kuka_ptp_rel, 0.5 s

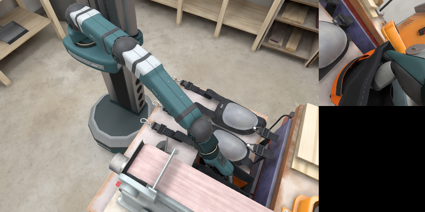R joints -71 76 32 34 -20, 313 764 904, 21 -1 -98, 4 100 0, 43, tips 15 18 124, 21 76 125, 4 76 125. Torso joints 650. Camera 571 683 1678, -46 -27 -85, -50 87 -1

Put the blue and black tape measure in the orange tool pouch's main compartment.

PTP_REL {A1 -0.57, A2 -10.75, A3 8.33, A4 2.32, A5 0.05}
GRIP(67.0)
SET_thumb({thumb_x 0.1, thumb_y -12.6, thumb_z -0.5})
SET_index({index_x -0.1, index_y 12.3, index_z 0.0})
SET_middle({middle_x -0.1, middle_y 12.5, middle_z 0.0})
